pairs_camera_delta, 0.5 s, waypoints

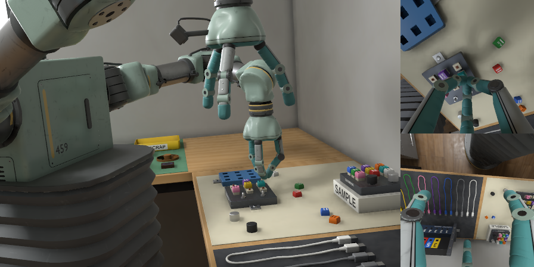R 65 -50 730, 8 98 18, 36 -20 91, 142, tips 0 -82 147, 71 41 147, -71 41 147. L 163 101 1136, 9 98 18, 99 -10 9, 0, tips 0 6 145, 5 -3 145, -5 -3 145. Base. Camera 374, -9 -98 -18

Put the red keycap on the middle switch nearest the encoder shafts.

R: position x=+0 y=+0 z=+0 rotation rx=+0.1 ry=+0.0 rz=+0.0 | L: position x=+72 y=+25 z=-20 rotation rx=-0.8 ry=-9.5 rz=-1.8 grip=+33 thumb thumb_x=+0 thumb_y=+19 thumb_z=+1 index index_x=+16 index_y=-10 index_z=+2 middle middle_x=-16 middle_y=-9 middle_z=+1 | base forward=+0 left=+0 turn_left=+0.0
